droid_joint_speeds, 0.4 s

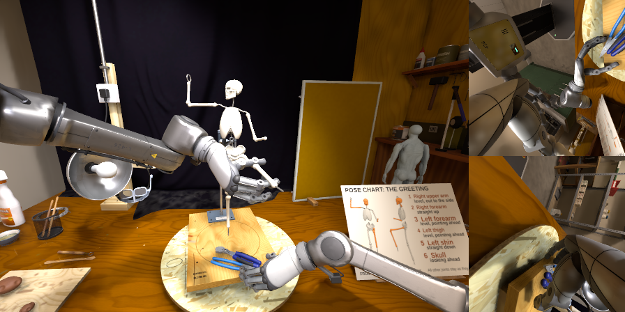R joints 48 56 -49 103 -77 43 63, 599 -76 73, 74 43 -52, -60 77 -21, 79, tips 11 4 133, 25 97 135, -3 100 135, -15 97 132. L joints 126 51 -124 95 23 60 -34, 563 -75 366, 22 -95 -21, 86 9 51, 57, tips 9 9 133, 25 -83 136, 5 -47 124, -16 -73 137. Torso joints 553. Base. Head 0 15. Camera 138 -1 542, 97 0 -26, 0 -100 0

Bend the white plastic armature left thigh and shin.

[0.00, 0.01, 0.00, 0.02, -0.01, -0.01, 0.01, 0.22, 0.000, 0.000, 0.000, -0.001, 0.003, 0.000, 0.000, -0.005, 0.002, 0.000, 0.000, 0.000, 0.12, 0.02, 0.03, -0.03, -0.15, -0.03, 0.04, 0.68, 0.000, 0.000, 0.000, 0.000, 0.000, 0.000, 0.000, 0.000, 0.000, 0.000, 0.000, 0.000, 0.000, 0.000, 0.000, 0.000, 0.00, 0.00]
